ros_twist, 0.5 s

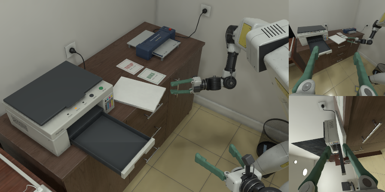R 435 -553 44, 100 -5 -5, -5 0 -100, 43. L 481 129 331, 23 -93 -28, -97 -21 -11, 124. Camera 825 656 1115, -13 -73 -67, -99 17 1

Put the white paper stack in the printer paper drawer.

right_twist: {linear: {x: 0.079, y: -0.001, z: -0.071}, angular: {x: -0.02, y: -0.38, z: -0.05}}
right_gripper: {position: 0.043}
left_twist: {linear: {x: 0.000, y: 0.000, z: 0.000}, angular: {x: 0.00, y: 0.00, z: 0.00}}
left_gripper: {position: 0.124}
